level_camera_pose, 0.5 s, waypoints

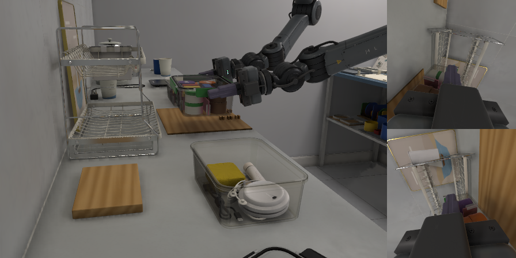R 7 182 1186, -95 20 -22, 19 98 5, 0. L 51 181 916, -97 20 -11, -20 -98 -2, 0. Base. Camera 324, 0 29 96, 100 0 0
R502546547405520478519598505000 L513545479403520489480402498000 B500500500

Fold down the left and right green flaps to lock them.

R497545541406519473519598504000 L507544483402519495481402497000
